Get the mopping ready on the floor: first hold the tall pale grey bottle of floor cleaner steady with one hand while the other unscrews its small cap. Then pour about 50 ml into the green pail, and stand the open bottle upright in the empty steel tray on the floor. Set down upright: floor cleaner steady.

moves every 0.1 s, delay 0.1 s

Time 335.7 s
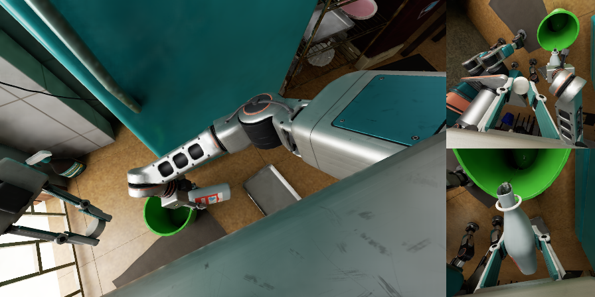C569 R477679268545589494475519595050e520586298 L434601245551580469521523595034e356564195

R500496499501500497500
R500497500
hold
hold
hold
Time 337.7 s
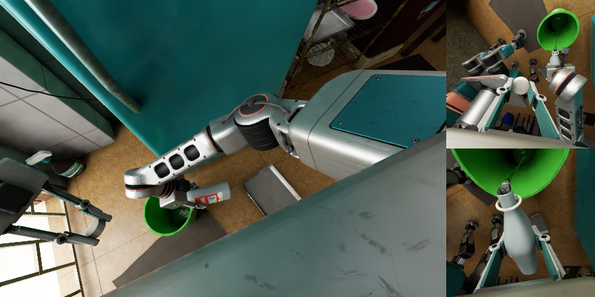C569 R477678269548588495475519595050e519585297 L434601245551580469521523595034e356564195

hold
R499497500500500500500
R499498500499500502500
R499497500499500506500
R498497500498500509500
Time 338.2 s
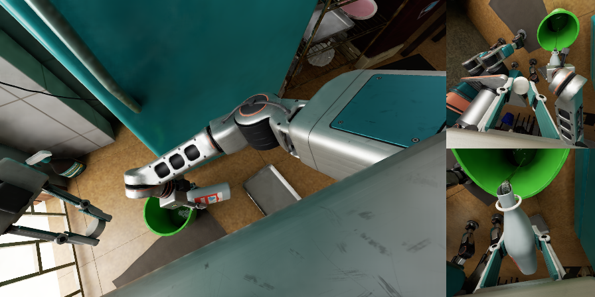C569 R477678268547588495475519595050e519585297 L434601245551580469521523595034e356564195

R497494499497500513500e525499523
R496491499496500516500e529496528
R495487499495500518500e534495530
R495484499494500520500
R499485504495501520500
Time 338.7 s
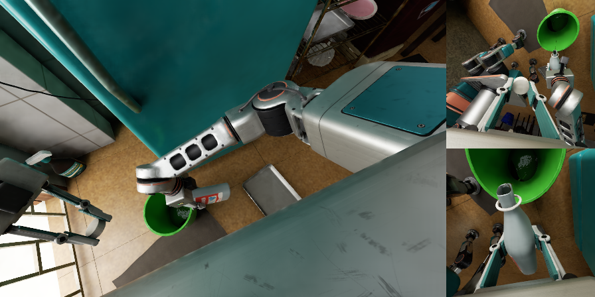C569 R476676268529595491471518594050e530585306 L434601245551580469521523595034e356564195

R504488510495503520500
R515495519496505519500
R525502528497507519500
R535508534497509519500
R542512539498510518500
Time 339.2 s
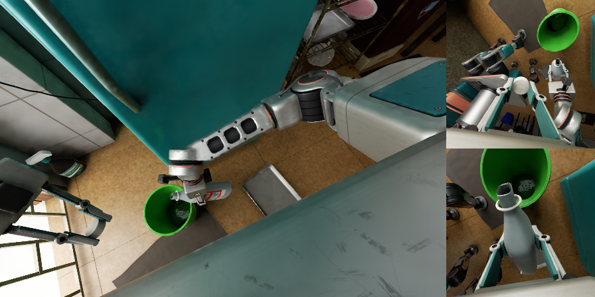C569 R479673273499599483471516594050e555588316 L434601245551580469521523595034e356564195

R547515539498512517500
R550517538499513517500
R552518534499514516500
R554519531499514516500
R555520527499515515500e579493465
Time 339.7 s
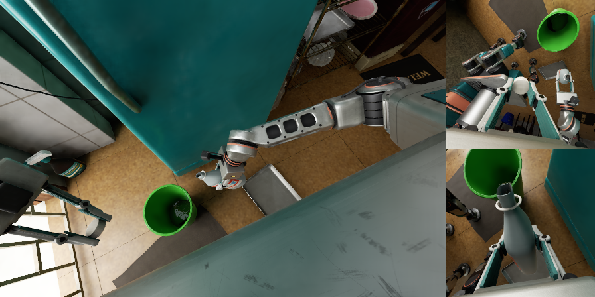C569 R496680288470594483483513598050e594590312 L434601245551580469521523595034e356564195

R557522524500515515500
R559523519501516514500
R560524516501517514500
R560525510501518513500
R560526506502519513500
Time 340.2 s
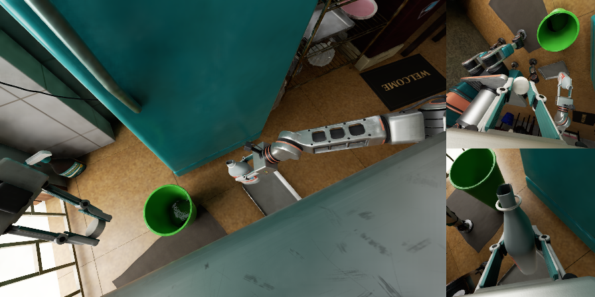C569 R518689297447584491501511599050e623587298 L434601245551580469521523595034e356564195

R559528501503519512500
R559529496504520512500
R557530490505520511500
R556532485505520510500
R554533479506521510500
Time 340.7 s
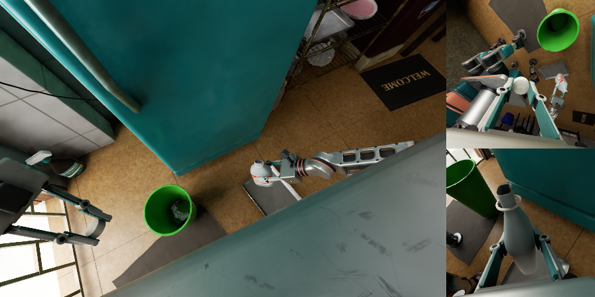C569 R541701298431572511525510596050e636586280 L434601245551580469521523595034e356564195

R551534474507521509500
R547535468509522509500
R543535464510521508500
R537534462510520507500
R531531463509518505500
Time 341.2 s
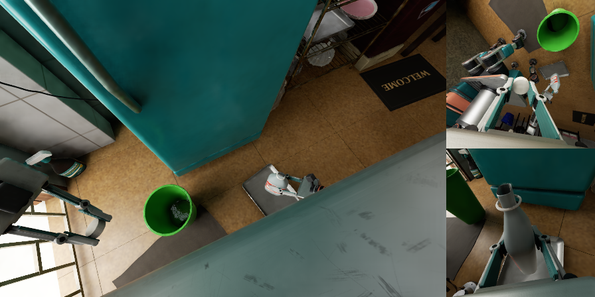C569 R561714289428558538550505586050e635596256 L434601245551580469521523595034e356564195

R522524469507514504500
R514517476505510502500
R507510484
hold
hold
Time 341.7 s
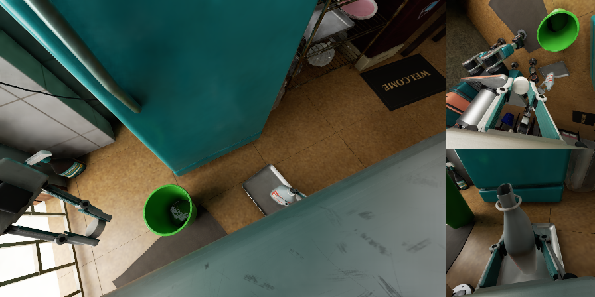C569 R570723279434549557565500576050e621607241 L434601245551580469521523595034e356564195

hold
hold
hold
hold
hold
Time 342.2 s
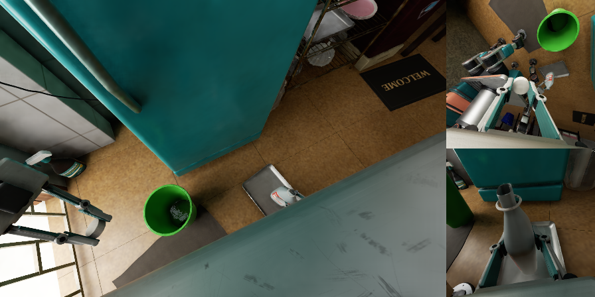C569 R570724278434549557566500576050e620607241 L434601245551580469521523595034e356564195

hold
hold
hold
hold
hold
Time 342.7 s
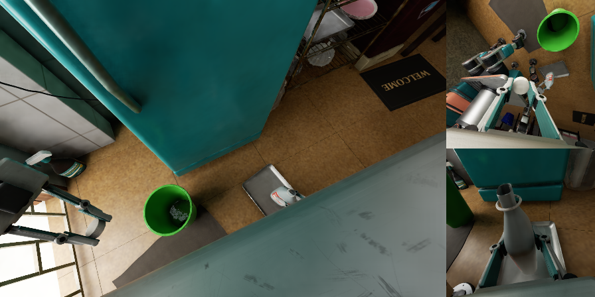C569 R570724278434549557566500576050e620608240 L434601245551580469521523595034e356564195

hold
R501499498 L500501500
R503505494e500505503 L500507499499500499500e499505503
R504512492499500500500e500511508 L501515498e498514504
R503518494e500517513 L500520499e498521505
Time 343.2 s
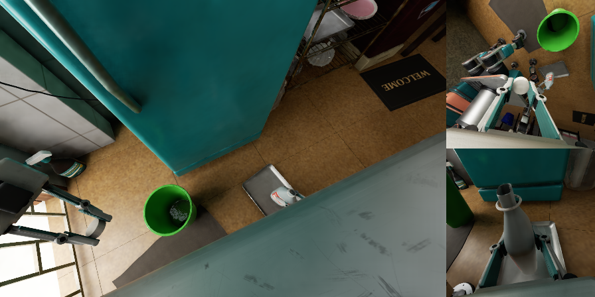C569 R570724277434549557566500576050e620608241 L434601245551580469521523595034e356564195

R499515502500500500500e500516516 L500516500500500500500e498521504
R496507509502500501500e499511515 L499506502502500501500
Re499504510
hold
R501499501
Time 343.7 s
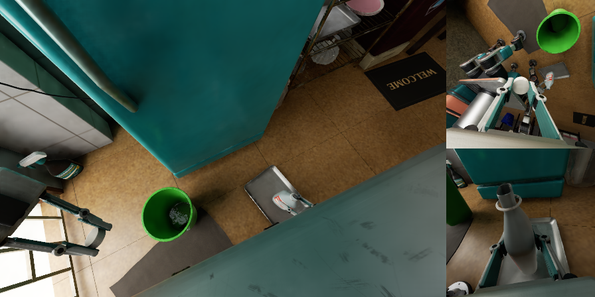C569 R575723268435549558566500575050e624607235 L439599236551580469522523595034e360564188

hold
hold
hold
hold
hold
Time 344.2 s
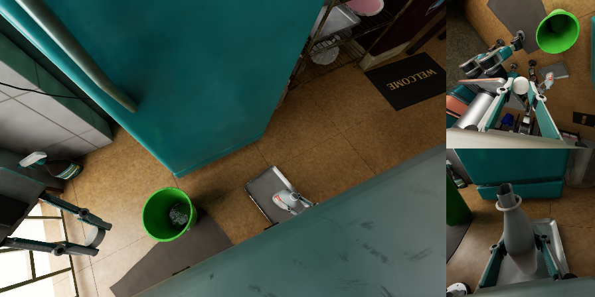C569 R575723268434549558566500575050e624607236 L439599236551580469522523595034e360564188

R500502499
R500505500499500499500
R499510500
R499514501
R499515500500500499500
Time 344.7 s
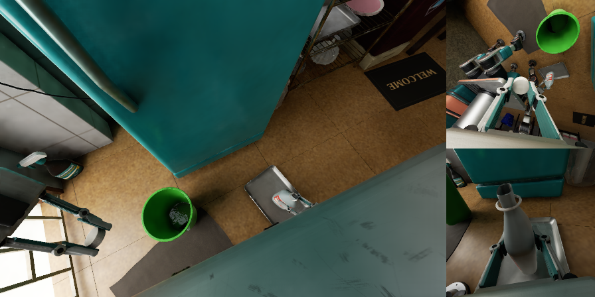C569 R575724268435549557566500575050e622608236 L439599236551580469522523595034e360564188

R500514500
R500510500
R500506500
hold
hold
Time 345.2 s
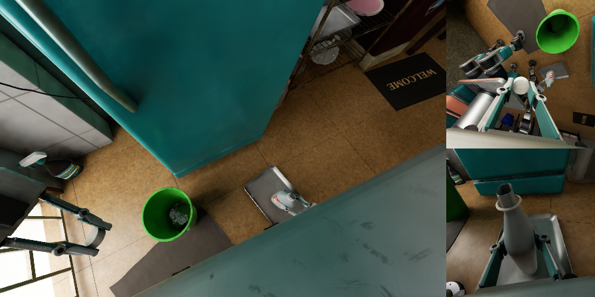C569 R575729268435550558566499575050e612613236 L439599236551580469522523595034e360564188

hold
R500502500
hold
hold
hold
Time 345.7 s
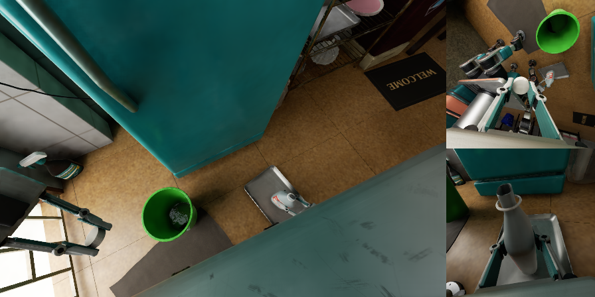C569 R575730268435549558566500575050e611613235 L439600236551580469522523595034e360564188

hold
R500502500499500499534 L504503503501500498500
R501502499499500499536 L510507506502500496500
R503500497 L520515512505501492500
R507496494499500499532 L530524517508501490500
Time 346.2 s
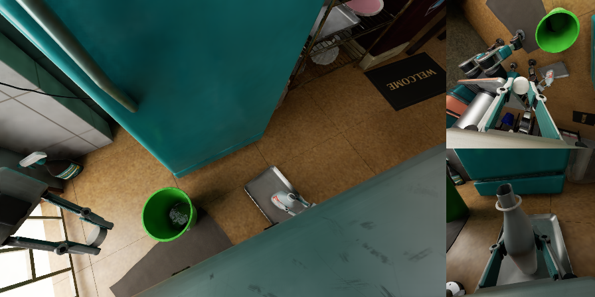C569 R575730268435550558566500575056e611613235 L440600237552580469522522595034e360565188

R515489487 L540531523511501486500
R523483481 L547535527513501485500
R529475476499499501497 L552536529514501482500
R533467475499497502494 L554536529515501481500
R533458478497494504500 L556535528515501480500
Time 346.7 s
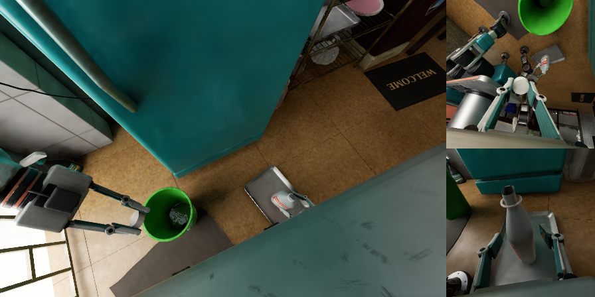C569 R581725263436551557566500575088e622608233 L456612246565573478527505596034e368578190

R530450484495490505496 L556534527516501480500
R523442492491487508500 L557532527516501480500
R516436499489484510496 L557531526515501480500
R506431505487483512500 L557530524515501480500
R498429509486484513497 L557529523515501480500
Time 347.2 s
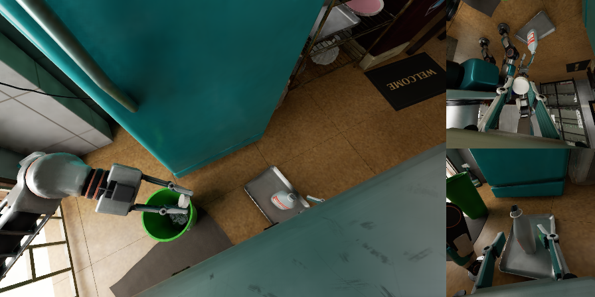C569 R592706257426551544556511582075e645589241 L478625257583555489527478594034e383596191

R488430512486486514500 L557527522515501480500
R481432513486488514497 L558526522515501480500
R472435516487490515500 L558525521515501480500
R465438518487492515497 L559524519515501480500
R459442520488493515500 L559522518515501480500
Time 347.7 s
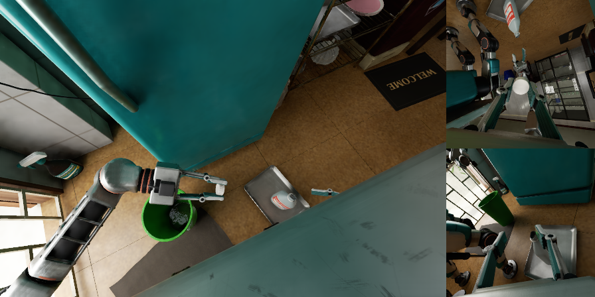C569 R588678262412543520537535586069e656568261 L501636266595531495520453586034e402609194

R457448520489495514500 L556519516514501481500
R467463515492497511500 L541513512510500486500e537509518
L523507506e512500516
Le490494514
R498498501500500502497 L502501501501500500500e481490515
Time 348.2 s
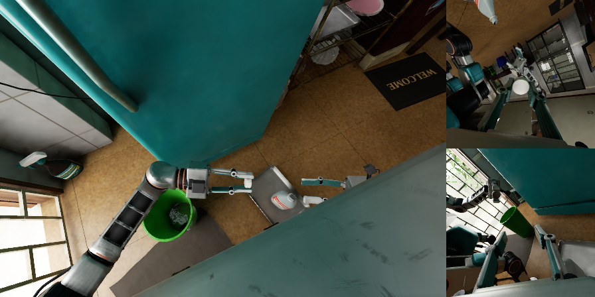C569 R574660268405530509524552582066e658559269 L521643271600508497508436576034e420615200

R489491504498500503500 L511504503503501496500e497495517
R473478511496500507500 L529509507507501490500e525501524
R460468516494500510500 L543513510510502486500e548504529
R455466518493500511500 L548513511511501485500e559502532
R461471515494500510500 L541510510510501487500e554498530
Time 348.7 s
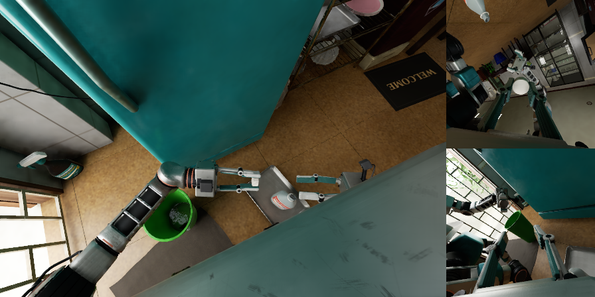C569 R567655271403524508521556580063e657559270 L528646273600500495503431572034e423614209

R470478512495500507500 L531508506508500490500e541495525
R482487507497500505500 L519505504505500494500
L510503502
R497497501
hold
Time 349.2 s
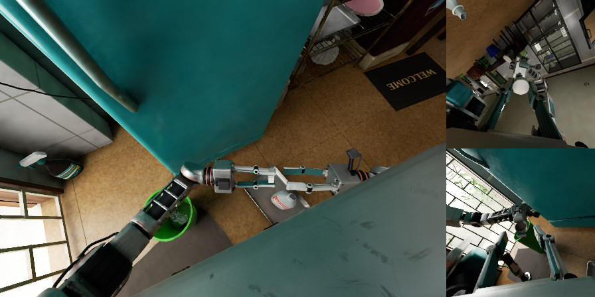C569 R556646275401515507515563576063e656560272 L540649276599486494493424565034e439613218

hold
hold
R498501500500500500497
R495503500500499500495
R489504501
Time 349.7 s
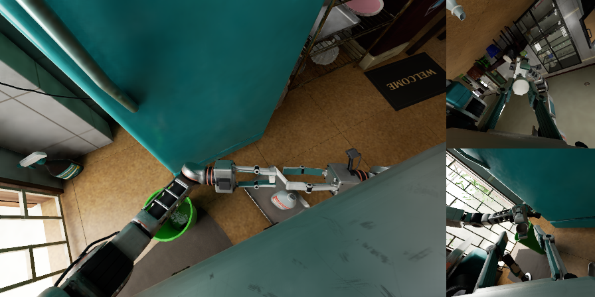C569 R555646275401514507515563576063e656560272 L540649276599486494494424565034e440613218

R485505501
R482505502499500500500
R481505501499500500497
R482504501
R483503501
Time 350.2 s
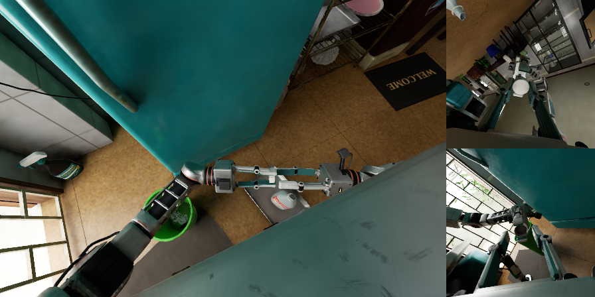C569 R550648276401514506514563576055e654564272 L540649276599486494494424565034e440613218

R486502501
R490501501
R494501500
hold
R499500500
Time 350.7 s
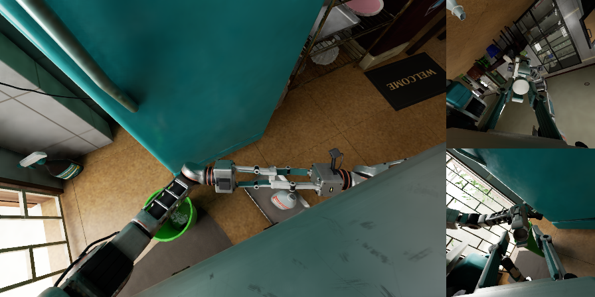C569 R544649276401514506514564576055e653567272 L540649276599486494494424565034e440613218

R500500500500500500475
hold
hold
hold
R500500500
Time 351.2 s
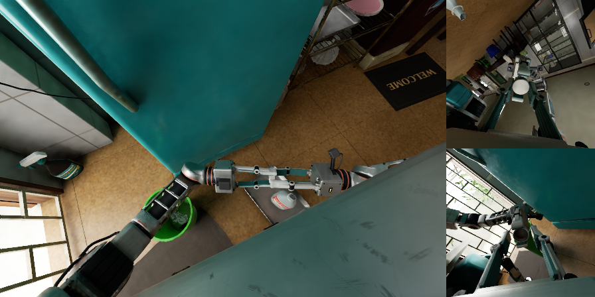C569 R544649276401514506514564576039e653567272 L540649276599486494494424565034e440613218

hold
hold
R500500500500500500493
R500500500500500500504
hold
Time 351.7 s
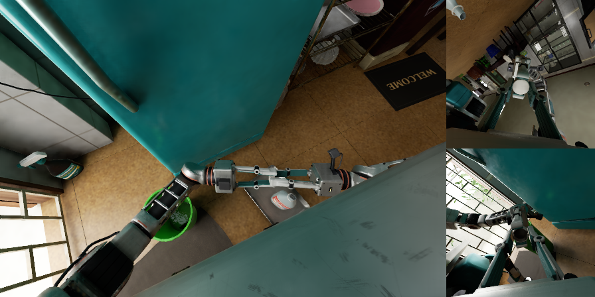C569 R544649276401514506514564576034e653567272 L540649276599486494494424565034e440613218

hold
hold
hold
hold
L500500501500500500531
